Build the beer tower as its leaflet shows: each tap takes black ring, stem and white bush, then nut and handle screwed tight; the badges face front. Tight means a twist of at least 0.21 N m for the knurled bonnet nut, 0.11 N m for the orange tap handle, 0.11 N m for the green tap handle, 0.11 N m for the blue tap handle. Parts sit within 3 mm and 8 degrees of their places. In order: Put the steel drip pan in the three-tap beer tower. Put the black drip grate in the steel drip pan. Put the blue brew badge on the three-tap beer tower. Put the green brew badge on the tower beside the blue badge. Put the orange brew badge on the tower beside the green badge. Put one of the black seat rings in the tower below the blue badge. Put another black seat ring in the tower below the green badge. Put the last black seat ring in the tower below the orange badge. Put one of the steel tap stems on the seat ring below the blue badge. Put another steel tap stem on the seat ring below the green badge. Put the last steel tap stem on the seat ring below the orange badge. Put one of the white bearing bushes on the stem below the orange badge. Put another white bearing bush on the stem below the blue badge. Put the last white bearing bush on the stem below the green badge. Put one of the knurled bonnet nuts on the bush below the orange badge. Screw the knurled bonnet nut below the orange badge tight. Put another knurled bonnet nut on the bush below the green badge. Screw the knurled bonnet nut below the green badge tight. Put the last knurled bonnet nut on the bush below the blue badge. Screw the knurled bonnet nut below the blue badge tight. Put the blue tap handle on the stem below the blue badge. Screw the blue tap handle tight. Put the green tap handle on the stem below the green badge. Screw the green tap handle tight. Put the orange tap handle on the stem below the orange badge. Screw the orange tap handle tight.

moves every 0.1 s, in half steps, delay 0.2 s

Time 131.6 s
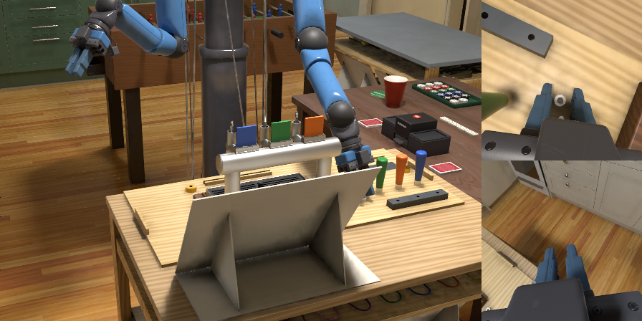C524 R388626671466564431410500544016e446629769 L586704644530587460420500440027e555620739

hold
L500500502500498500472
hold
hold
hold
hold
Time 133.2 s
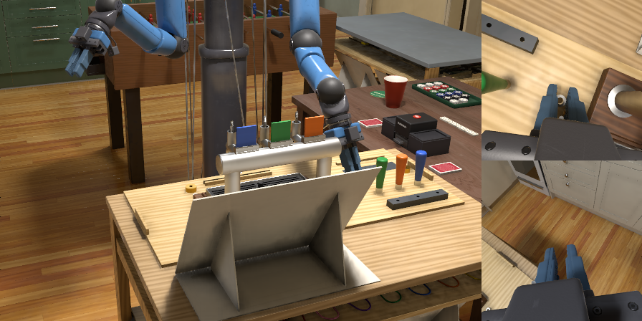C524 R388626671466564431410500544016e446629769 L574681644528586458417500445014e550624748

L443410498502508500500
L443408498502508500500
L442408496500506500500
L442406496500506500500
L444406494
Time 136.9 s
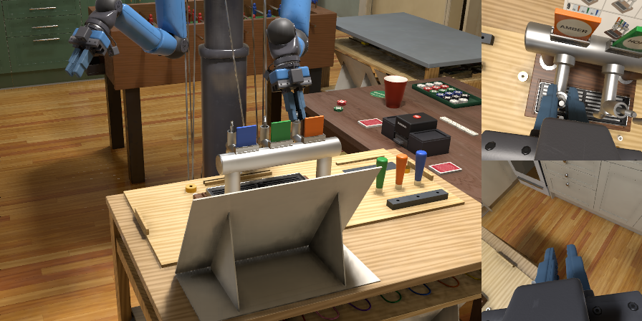C524 R388626671466564431410500544016e446629769 L537647643519587454407500462014e540623745

R500500500500500500512 L500500500500500500513
hold
hold
R500498500
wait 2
R508506499502496500500 L500494502
R527524493504492497500 L499482508
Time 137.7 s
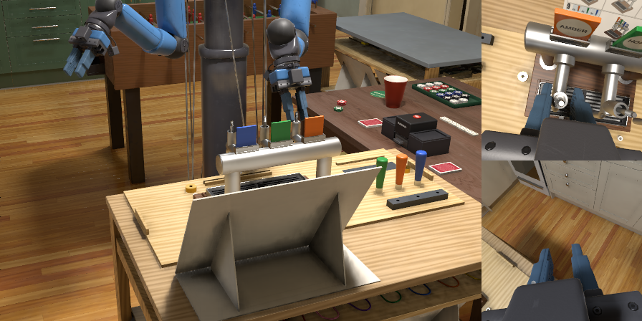C524 R388626671466564431410500544028e446629768 L537648643519587454407500462027e540623745

R548542485508488497500 L496470513
R566556480511482496500 L495462515
R575566478513478496500 L497456519
R579570478513476496500 L507458529498498498500
R581570477513476496500 L522456543495496497500
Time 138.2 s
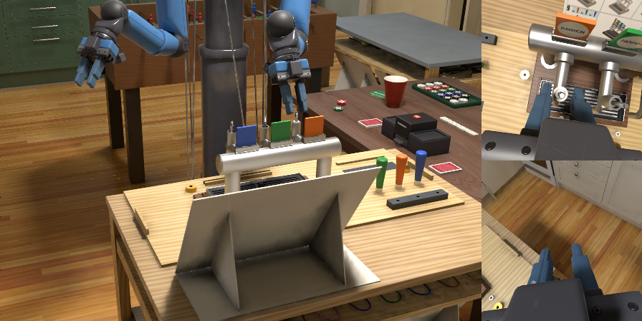C524 R401638667478571433405499531028e446629772 L537639647518587453407500463027e540623745

R582570479513478496500 L535446557495494497500
R580568480513478496500 L546444565493490497500
R580568480514476498500 L561454566493488495500
R579568478514476498500 L574468564493488495500
R579568478514478498500 L584482560491488495500
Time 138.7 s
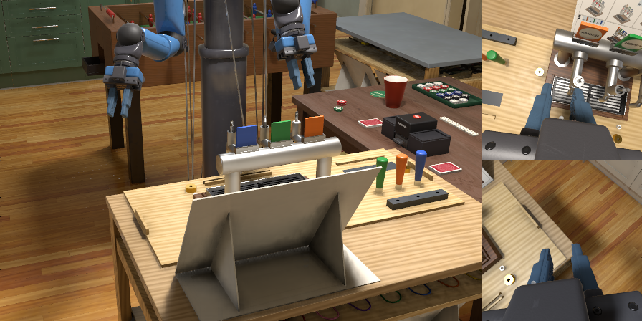C524 R421656661492579439401499512028e443629772 L545627660523584450410500457027e543626754

R577568478514478500500 L589494555491486494500
R577568478514476500500 L591502553491486494500
R578568480514476500500 L592504551491486494500
R578568480514478500500 L592506551490486492500
R576568480514478501500 L590506551490488492500
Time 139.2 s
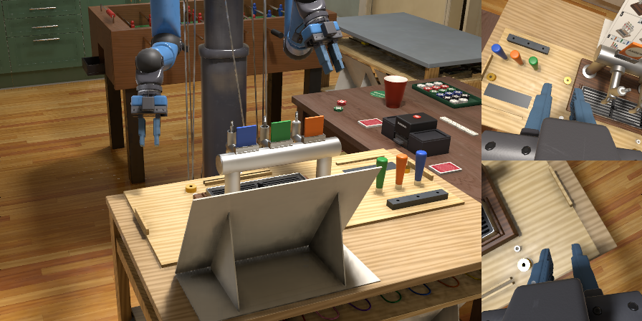C524 R443675655505586450401500490028e441629763 L569624676533578447415500447027e547629771

R575568478514478501500 L590504551491488494500
R571562479513478502500 L591502553493488493500
R564554483511480502500 L591504555493488493500
R550544487509484503500 L589502555493490493500
R535532492507490503500 L587502556495490495500
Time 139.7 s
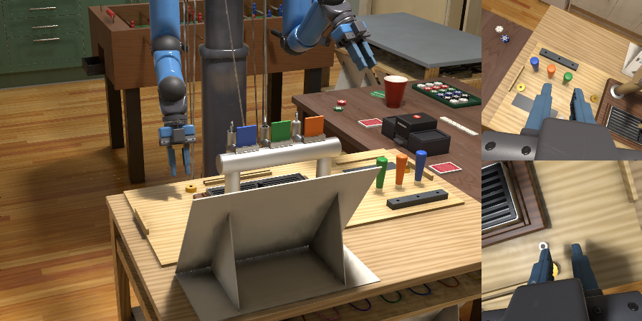C524 R463694649512592463405500470028e443628747 L594625690544571445422500438027e544629785

R522518496504494501500 L587502558495492495500
R510506498 L587502558495492495500
L580502553497492494500
L565500543497492494500
L546500530
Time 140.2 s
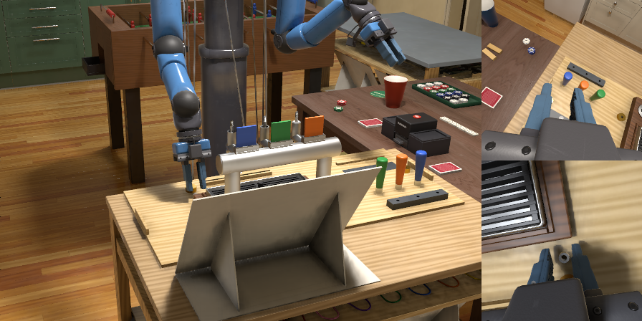C524 R471700647513594468407500463028e445627742 L618626705551566445427499432027e539629785

L523500514
hold
hold
hold
hold
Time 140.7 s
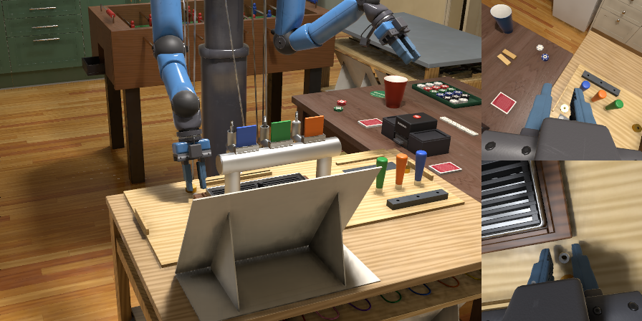C524 R471700647513594468407500463028e445627742 L626626711553564445428500430027e540629784

R500510502
R500520502
R500524500
R500520500
R500512500
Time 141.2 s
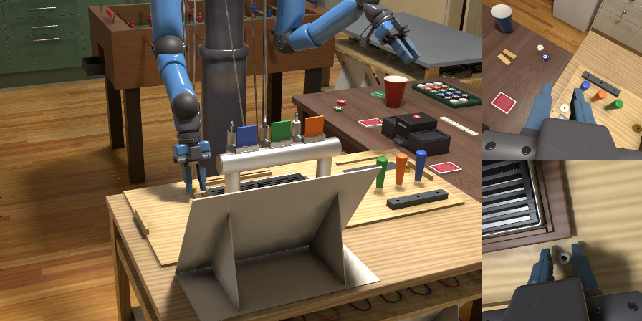C524 R471703648513594468407500463028e445627741 L626626711554564445428500430027e540629784

hold
hold
hold
R498500502500500500472
hold
R500500500
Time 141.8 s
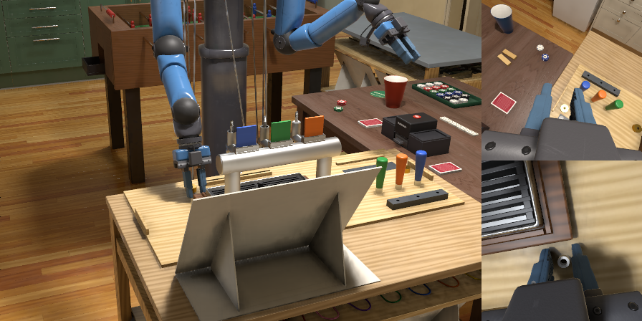C524 R471705647513594468407500463028e445627741 L626626711554564445428500430027e540629784

hold
hold
hold
hold
hold
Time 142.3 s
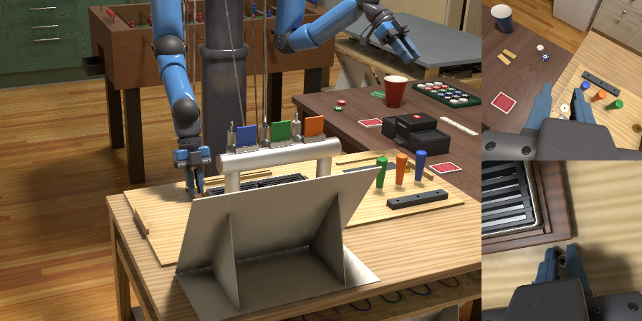C524 R470705647513594468407500463015e445627741 L626626711554564445428500430027e540629784

R500492500
R500478500
R504458499
R512436498
R519418495
R523408494
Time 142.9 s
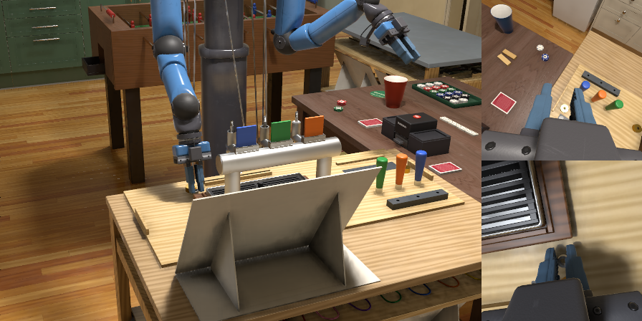C524 R471698647513594468407500463015e445627743 L626626711554564445428500430027e540629784

R523402494
R523400492
R523402492
R525402491
R526402487
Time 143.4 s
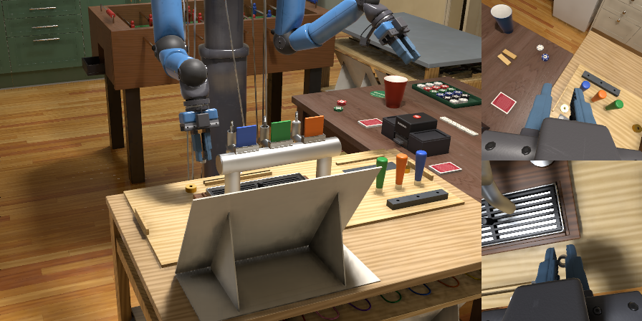C524 R477672646513594468407500463015e447627740 L626626711554564445428500430027e540629784

R527402483
R532408472
R537418457
R537436447
R537454443
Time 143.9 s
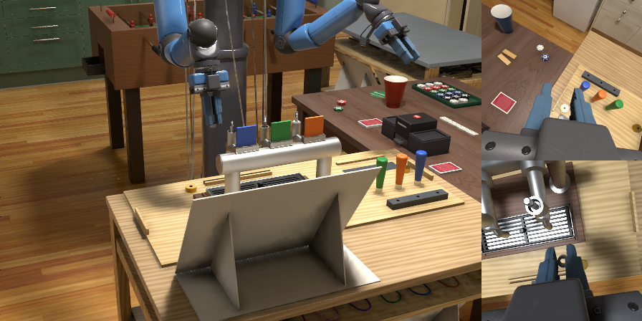C524 R485646640513594468407500463015e453621726 L626626711554564445428500430027e540629784

R534474451
R528492464
R520502478
R512504490
R508504497
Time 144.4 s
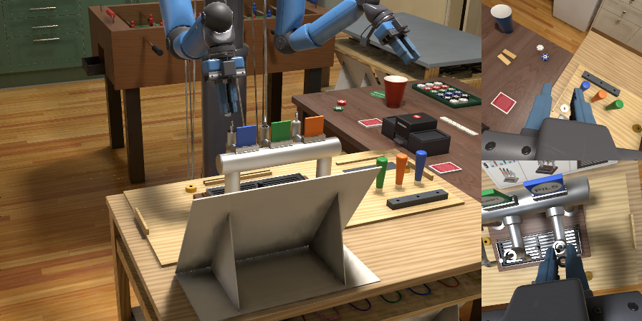C524 R494638627513594469407500463015e459614714 L626626711554564445428500430027e540629784

hold
hold
R500500498
hold
hold
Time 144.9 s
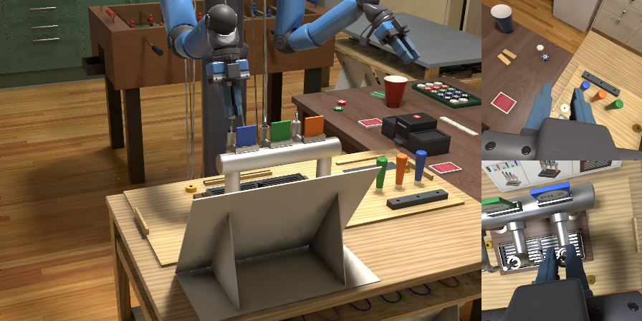C524 R495639626513594468407500463015e460614714 L626626711554564445428500430027e540629784

hold
R500502502
R499506504
R499508504
R498510500
R500510500
R500510500
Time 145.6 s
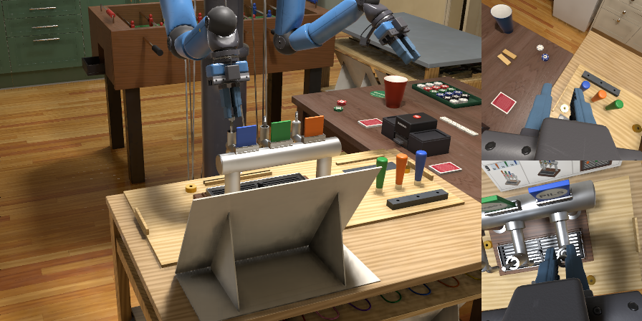C524 R495640627513594468407500463015e460614714 L626626711554564445428500430027e540629784

R500512500
R500512500
R500510502
R500510502
R500512500
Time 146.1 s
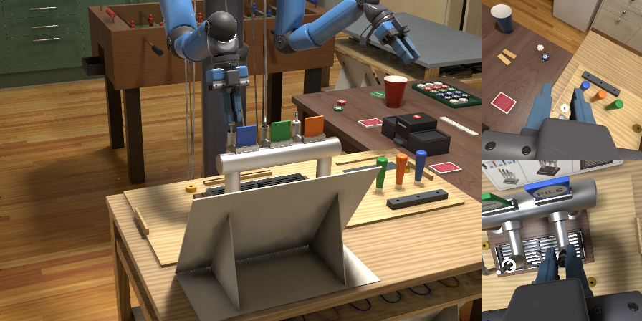C524 R495643627513594468407500463015e459615715 L626626711554564445428500430027e540629784

R500512500
R500510500
R500510500
R500510500
R500508500
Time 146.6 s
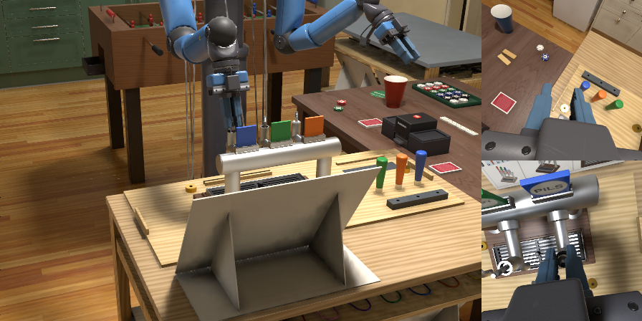C524 R495647627513594468407500463015e459615716 L626626711554564445428500430027e540629784

R500504500
hold
hold
R500500500500500500514
hold
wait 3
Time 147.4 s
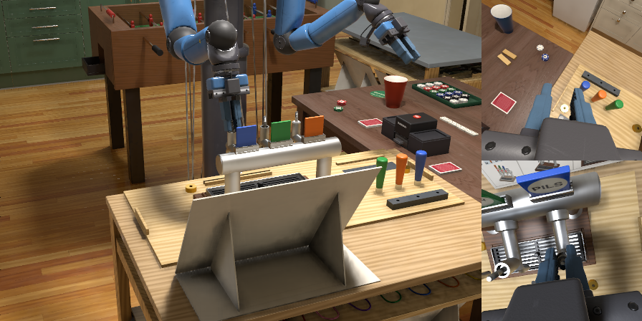C524 R495648627513594468407500463015e459616716 L626626711554564445428500430027e540629784

hold
R497496507
R491490520
R487484531
R483480542
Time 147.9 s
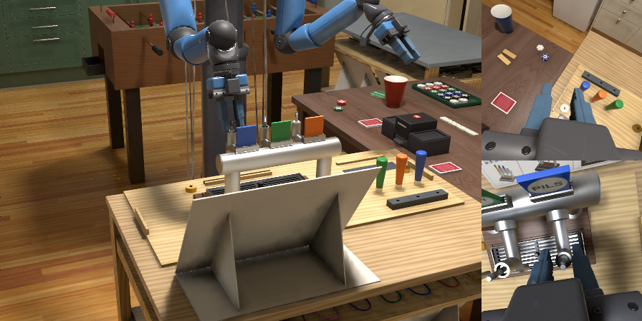C524 R495648628513594468407500463029e458617718 L626626711554564445428500430027e540629784

R486490547
R497522549498500500500
R505552552496500499500
R511568559493500497500
R511572563493498497500
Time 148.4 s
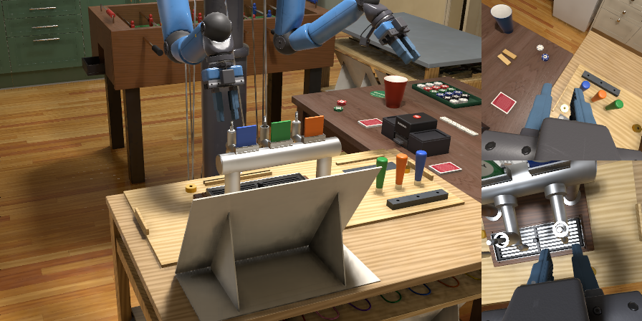C524 R493648640513593467407500463029e454623730 L626626711554564445428500430027e540629784

R512572565493500497500
R512574565493500497500
R512574565
R511574563495500497500
R511574563493500497500
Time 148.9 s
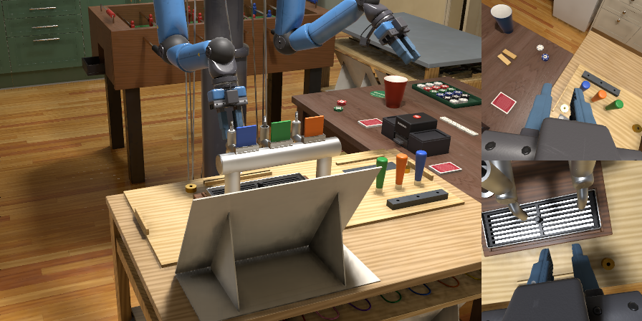C524 R496669657515591461407500463029e447629750 L626626711554564445428500430027e540629784

R510574565493500497500
R512572565493500497500
R511568561493500497500
R509560553495500497500
R506550544496498499500
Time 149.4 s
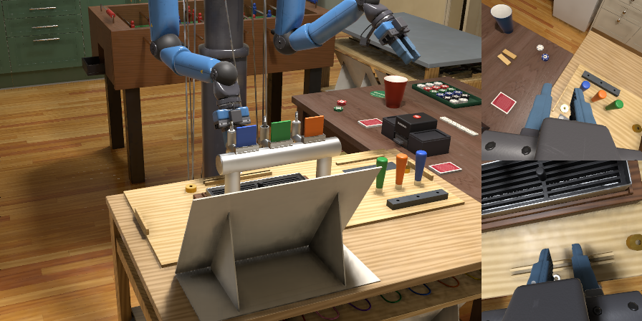C524 R499689675517588456407499463029e438629763 L626626711554564445428500430027e540629784

R506536532498498498500
R504522520500500498500
hold
hold
hold
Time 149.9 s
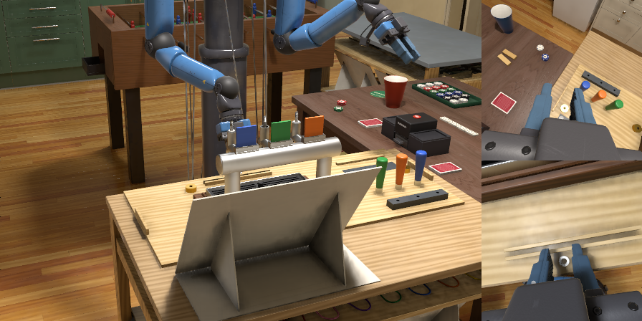C524 R501699684519587454407500463029e435629766 L626626711554564445428500430027e540629784

R500510500
R500520500
R500522500
R500518500
R500512500
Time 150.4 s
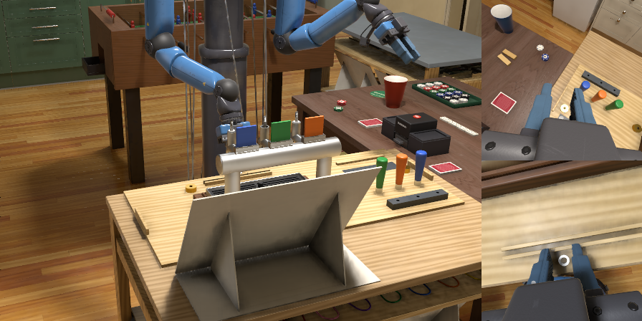C524 R501702684519587454407500463029e436629765 L626626711554564445428500430027e540629784

hold
hold
hold
R500498500500500500472
hold
hold
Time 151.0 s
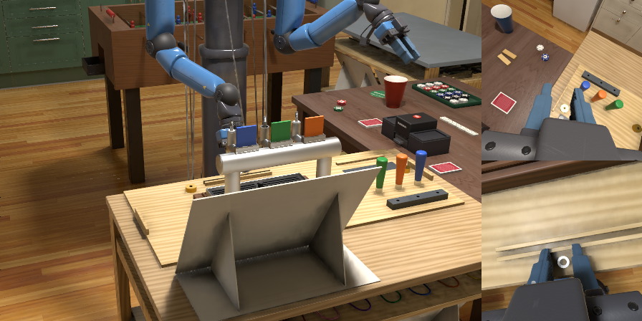C524 R501704684519587454407500463029e436629765 L626626711554564445428500430027e540629784

hold
hold
hold
R498492502
R500478500
R503462491
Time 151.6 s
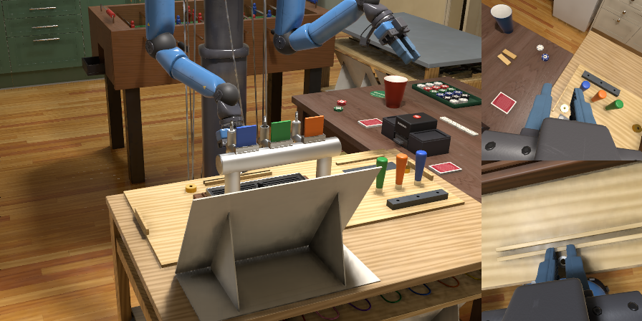C524 R501704684519587454407500463015e436629765 L626626711554564445428500430027e540629784

R506444479
R512430467
R515420461
R515416457
R515416457
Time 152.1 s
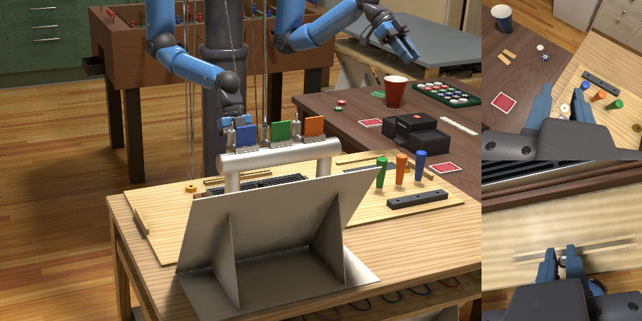C524 R503690679519587454407500463015e438629763 L626626711554564445428500430027e540629784

R515416459
R515416459
R517416456
R516416454
R516418451
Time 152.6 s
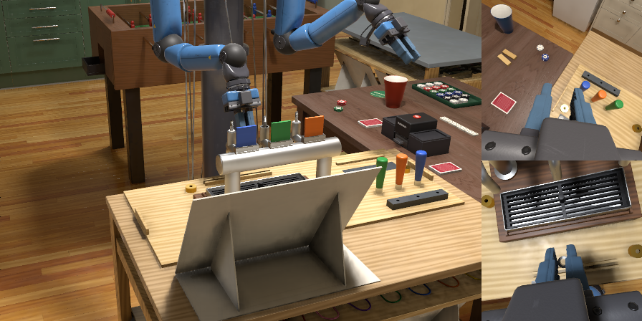C524 R507666667519587454407500463015e447629753 L626626711554564445428500430027e540629784

R516422444
R519430438
R518438432
R518448432498500500500
R517458436
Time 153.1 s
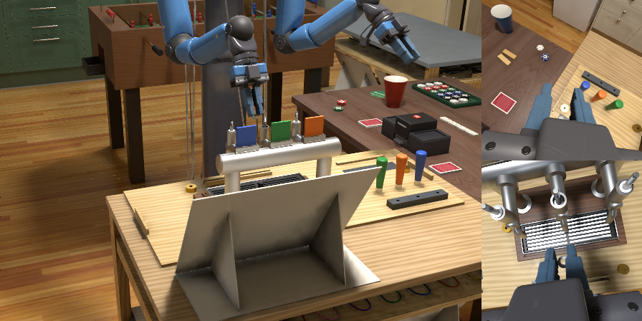C524 R512644649519587454407500463015e458624736 L626626711554564445428500430027e540629784

R515472447
R513488459
R512498474
R507502484
R503502493
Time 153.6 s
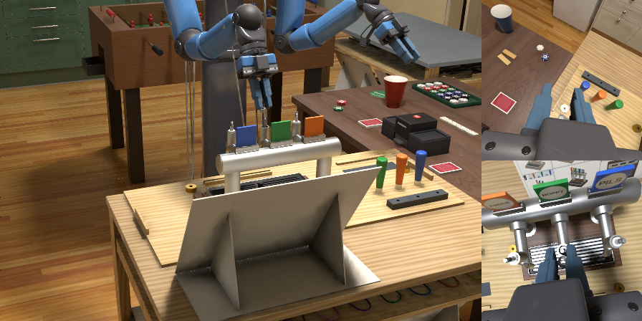C524 R516638637518587453407500463015e465618725 L626626711554564445428500430027e540629784

R502502498
hold
R500500500
hold
hold
R500502500
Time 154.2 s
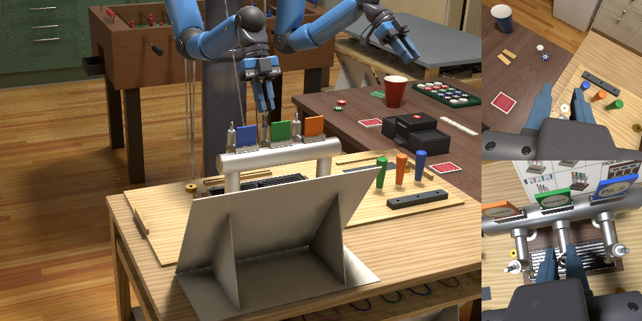C524 R516638635519586453407500463015e465618724 L626626711554564445428500430027e540629784

R498506500
R498510500
R500510500
R500510500
R500510500
R500510500
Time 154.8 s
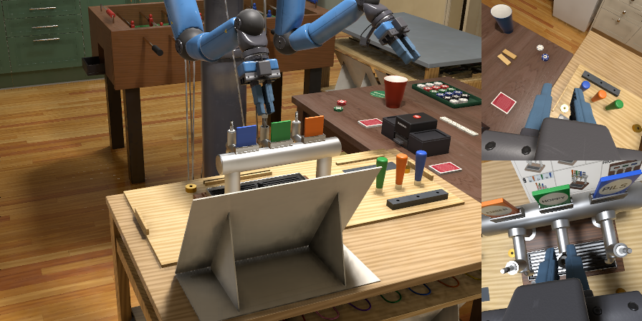C524 R516641635518586453407500463015e464618725 L626626711554564445428500430027e540629784

R500510500
R500510502
R500510500
R500510500
R498512500
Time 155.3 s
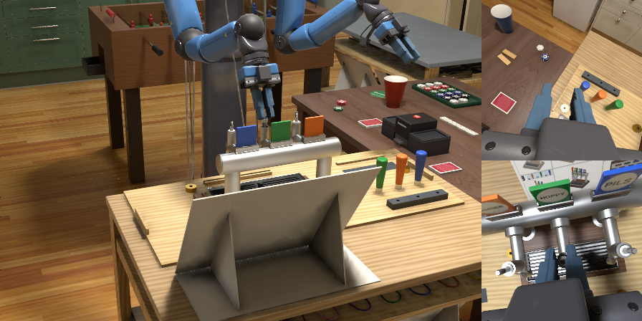C524 R516644635518586453407500463015e464619725 L626626711554564445428500430027e540629784

R498512500
R500510500
R500510500
R500508502
R500504502
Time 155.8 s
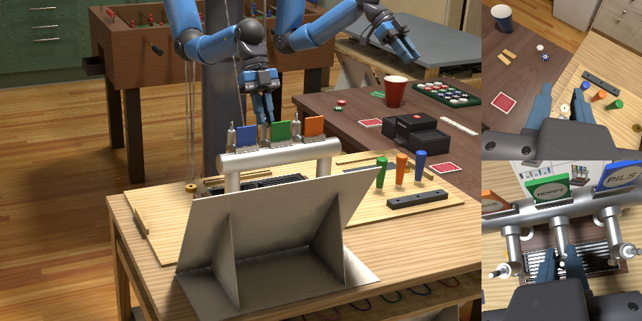C524 R516647635519586453407500463015e463619726 L626626711554564445428500430027e540629784

R500500500
hold
hold
R500500500500500500530
hold
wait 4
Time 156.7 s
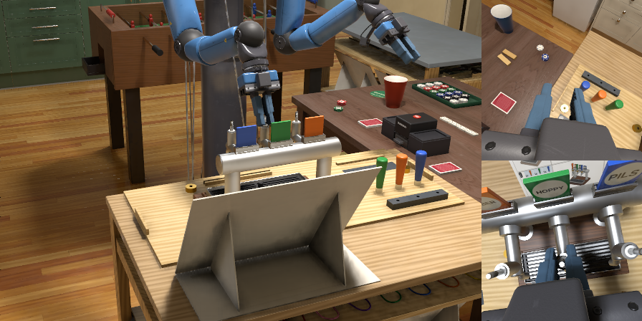C524 R516647635519586453407500463023e463620726 L626626711554564445428500430027e540629784

hold
hold
R497496505
R493490518
R489486530
R484480537
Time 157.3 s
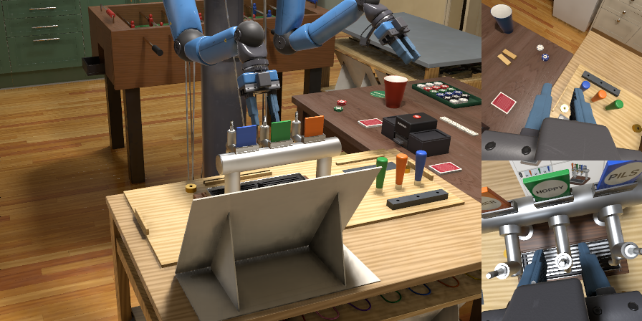C524 R516647636519586453407500463045e463620727 L626626711554564445428500430027e540629784

R476492539504496501500
R465524531509484505500
R455554522513474506500
R445570520516466509500
R441576521516464511500
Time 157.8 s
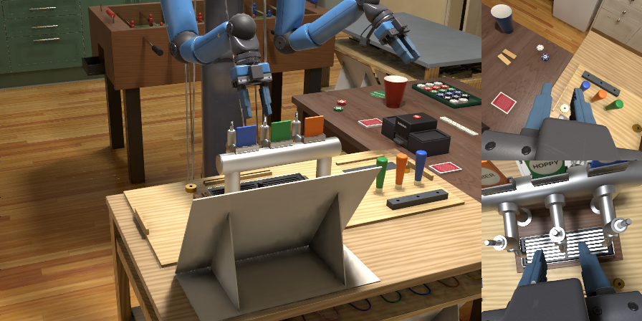C524 R509648645520589458411499455045e457624733 L626626711553564445428500430027e540629784

R437576525516464511500
R437574525517464513500
R437574525515464516500
R437574523513464516500
R437576521511464516500
